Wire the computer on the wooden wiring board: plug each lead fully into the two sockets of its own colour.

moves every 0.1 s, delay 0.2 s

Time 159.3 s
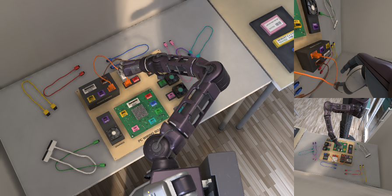C567 R489842431455566560419499441015t513520605i513559606m506536562r492534555l482533550e569773387

B476486568
B478487564
B482490553
B487492539
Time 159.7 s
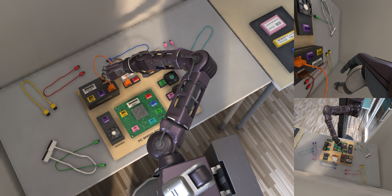C567 R468842424443566549434498425015t513520605i513559606m506536562r492534555l482533550e555773399

B492495523
hold
hold
hold
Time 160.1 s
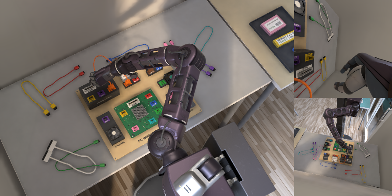C567 R459842419438566542442498418015t513520605i513559606m506536562r492534555l482533550e549773402

hold
hold
hold
hold
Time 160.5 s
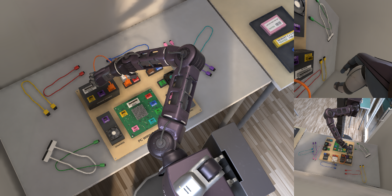C567 R460842419438566543442499419015t513520605i513559606m506536562r492534555l482533550e550773402

hold
R500488498501502499500i500499500
R502479499501506498500
R507482500503514495500
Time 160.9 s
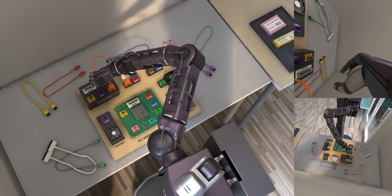C567 R460842419438566543442499419015t513520605i513559606m506536562r492534555l482533550e550773402

R512491501505521493500
R519497502507526493500
R525500504508527493500
R531501506508527494500e506488493
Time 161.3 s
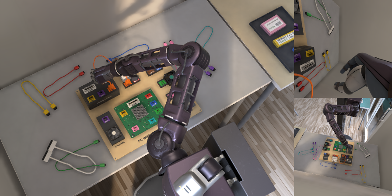C567 R465836421459567562422509438014t513520605i513558606m506536562r492534555l482533550e554764399

R534501508509527495500e495477494
R535500508509527498500e490476495
R537499509509527499500e492484496
R541500511509527500500e496492498
